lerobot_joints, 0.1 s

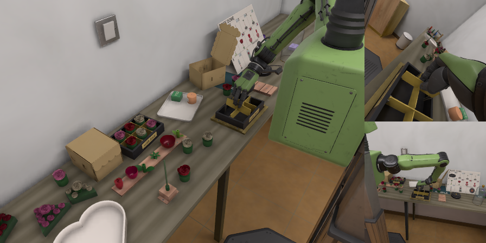R joints -53 107 104 38 35, 356 -314 74, 19 21 -96, 6 97 22, 0, tips 16 40 124, 24 52 126, 6 53 125, -10 43 56. Torso joints 695. Base. Camera 14 542 723, 46 -62 -63, -82 -57 -4
{"j1.pos": -53.1, "j2.pos": 107.1, "j3.pos": 103.8, "j4.pos": 37.9, "j5.pos": 35.1, "grip.pos": 0, "thumb_x.pos": 15.8, "thumb_y.pos": 40.0, "thumb_z.pos": 123.9, "index_x.pos": 24.2, "index_y.pos": 52.0, "index_z.pos": 126.1, "middle_x.pos": 6.1, "middle_y.pos": 52.6, "middle_z.pos": 125.1, "ring_x.pos": -10.2, "ring_y.pos": 43.1, "ring_z.pos": 56.0, "t1.pos": 694.5, "forward.pos": 0.0, "left.pos": 0.0, "turn_left.pos": 0.0}

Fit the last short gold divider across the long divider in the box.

{"j1.pos": -53.4, "j2.pos": 107.4, "j3.pos": 104.1, "j4.pos": 37.1, "j5.pos": 35.0, "grip.pos": 0, "thumb_x.pos": 16.8, "thumb_y.pos": 50.0, "thumb_z.pos": 119.9, "index_x.pos": 22.5, "index_y.pos": 45.8, "index_z.pos": 123.8, "middle_x.pos": 5.5, "middle_y.pos": 46.2, "middle_z.pos": 121.7, "ring_x.pos": -10.2, "ring_y.pos": 43.2, "ring_z.pos": 56.0, "t1.pos": 697.3, "forward.pos": 0.0, "left.pos": 0.0, "turn_left.pos": 0.0}
